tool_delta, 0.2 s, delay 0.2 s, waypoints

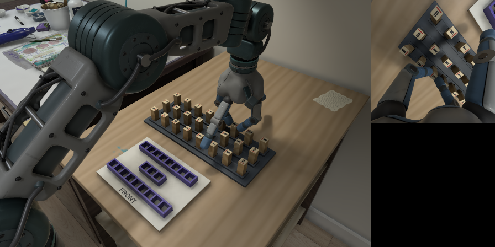R 117 444 519, 0 100 0, -74 0 68, 14, tips 0 -16 158, 124 0 138, 0 17 157, -124 0 138. Base. Camera 499, -2 65 76, 100 3 0

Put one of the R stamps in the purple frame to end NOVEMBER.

R500500500500500500486t500508496i493500506m500486493r507500506 B500500500
